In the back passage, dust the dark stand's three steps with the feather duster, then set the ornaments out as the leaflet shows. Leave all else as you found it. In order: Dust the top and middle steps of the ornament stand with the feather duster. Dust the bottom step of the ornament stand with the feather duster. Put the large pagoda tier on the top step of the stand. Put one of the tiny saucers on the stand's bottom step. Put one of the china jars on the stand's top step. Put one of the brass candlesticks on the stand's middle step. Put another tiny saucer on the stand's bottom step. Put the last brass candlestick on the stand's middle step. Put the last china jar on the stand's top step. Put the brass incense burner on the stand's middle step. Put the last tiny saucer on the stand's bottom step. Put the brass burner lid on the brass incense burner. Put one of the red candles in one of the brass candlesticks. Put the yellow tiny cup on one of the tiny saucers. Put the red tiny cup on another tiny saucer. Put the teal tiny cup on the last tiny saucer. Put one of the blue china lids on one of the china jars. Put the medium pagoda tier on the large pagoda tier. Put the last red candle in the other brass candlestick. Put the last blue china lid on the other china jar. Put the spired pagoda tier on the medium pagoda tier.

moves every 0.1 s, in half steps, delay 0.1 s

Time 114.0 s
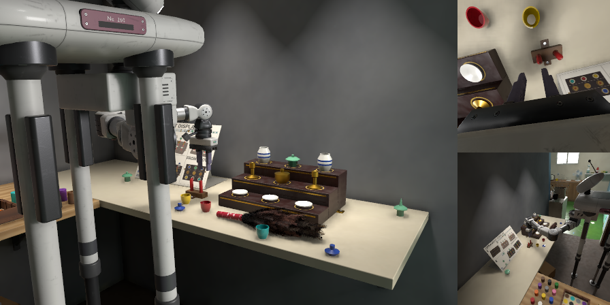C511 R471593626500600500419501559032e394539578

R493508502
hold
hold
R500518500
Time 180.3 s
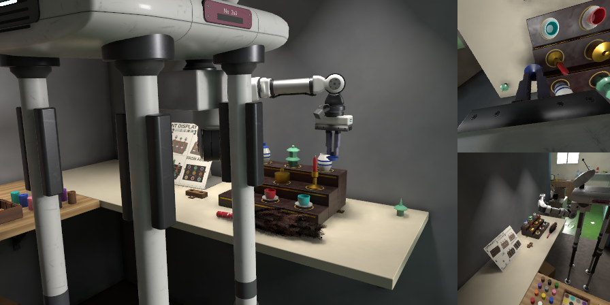C511 R585564568501600499419501559012e495514581

R509482603
R506486600
R504490583
R499494562
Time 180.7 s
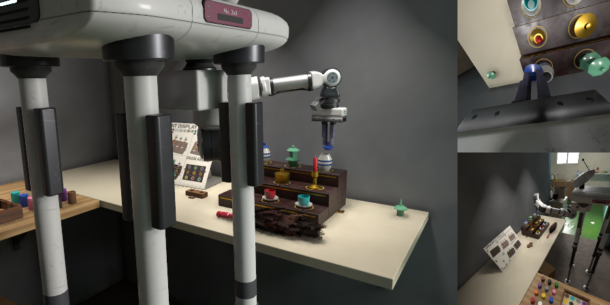C511 R587560589501600499419501559012e497515581

R498498533
hold
hold
hold
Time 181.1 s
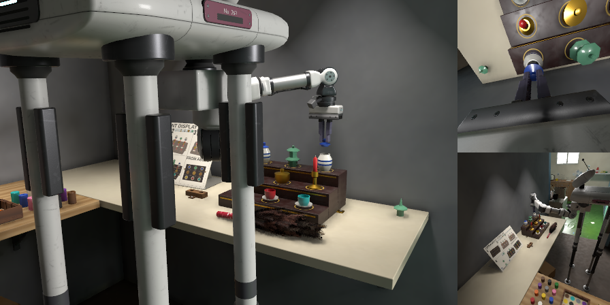C511 R586560595501600500419501559012e498515581

hold
hold
R502516500
R502530500
R502536500
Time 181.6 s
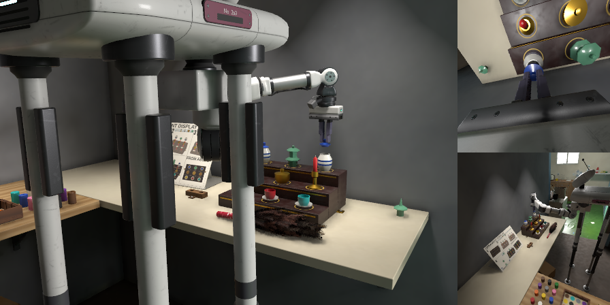C511 R587562595501600500419501559012e498517581

R500530500
R500522498
R500518500
hold
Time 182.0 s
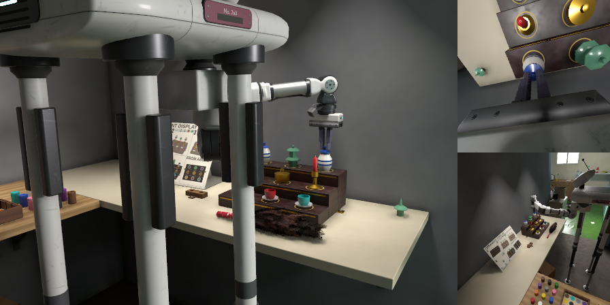C511 R587567595501600500419501559012e497519582

hold
hold
R500500500500500500514
hold
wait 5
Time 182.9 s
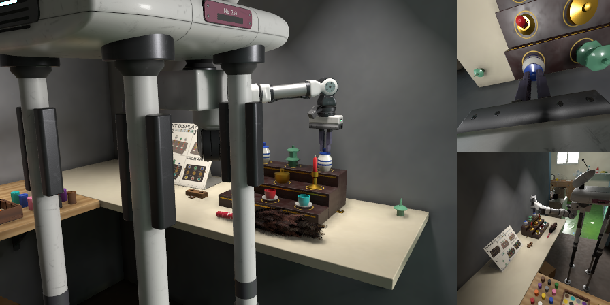C511 R587568595501600500419501559016e497520582

hold
hold
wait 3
R502478499
R508458494500498500539
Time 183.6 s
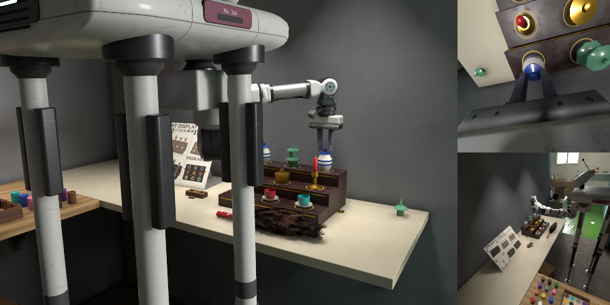C511 R587568595501600500419501559026e497519582

R531454481500496500500
R558466467500496500500
R577490457500494500500
R586510453500492500500
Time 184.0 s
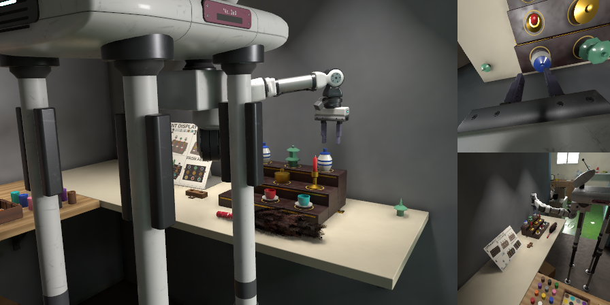C511 R595560590501600500417501556055e508515580

R589524450500492500500
R587534449500492500500
R584542451500492500500
R583546455500492500500
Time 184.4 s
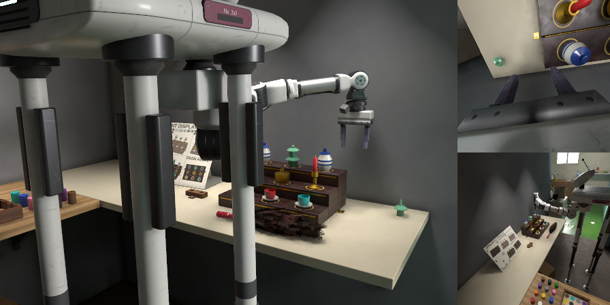C511 R613566580500600499414500551065e526519575

R581550456500492498500
R577556457500492498500
R572562458500492498500
R569566462502494500500
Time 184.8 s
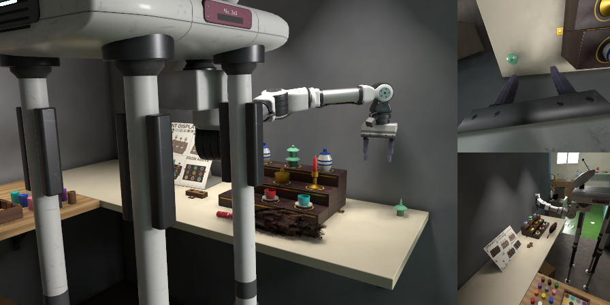C511 R630577571500600499411500546065e542525568

R563574464502494500500
R553578470500494498500
R538568479500494498500
R523552489
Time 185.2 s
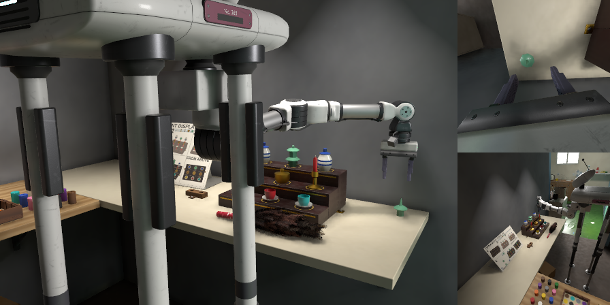C511 R643593564500600500409500542065e553533560

R510528494
hold
R500500500
hold
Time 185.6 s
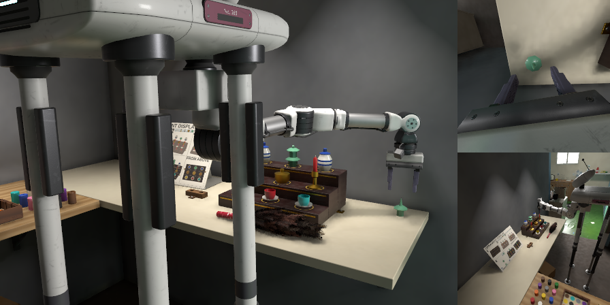C511 R645598563500600500409500541065e554535559

R500504500
R500524500
R501548502500498500500
R502566500
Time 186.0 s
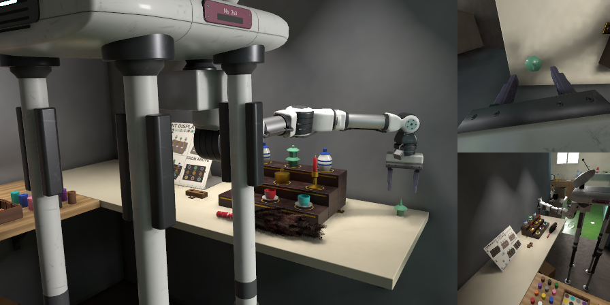C511 R645600563500600500409500541065e554536559

R502568500
R500560500
R500546500500500500460
R500526500500500500460
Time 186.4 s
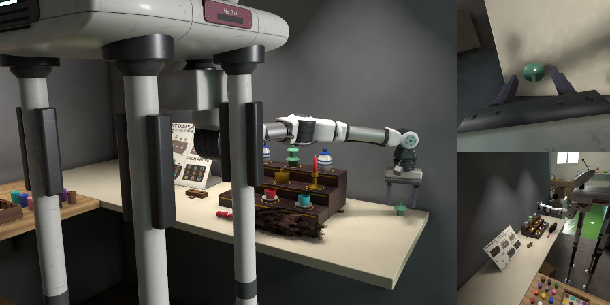C511 R645614563500600500408500540065e556544557

R500510500500500500460
hold
hold
R500500500500500498460
